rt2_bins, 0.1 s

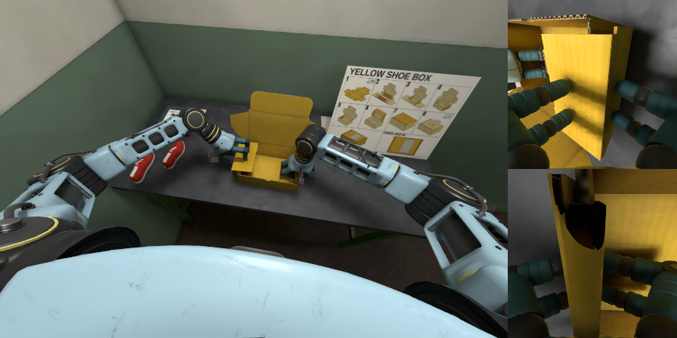R 451 -99 -4, 1 -1 -100, 1 100 -1, 4, tips 19 -10 105, 19 10 105, -19 10 105, -19 -10 104. L 452 107 67, -1 -63 -77, 1 77 -63, 40, tips 19 28 112, 19 -28 112, -19 -28 112, -19 28 112. Base. Camera 115 12 588, 50 8 -86, 16 -99 0

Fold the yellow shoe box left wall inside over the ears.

0 128 128 128 128 128 128 255 128 128 128 128 128 128 128 128 128 128 128 128 128 127 125 142 127 128 163 128 128 128 128 128 128 128 128 128 128 128 128 128 128 128
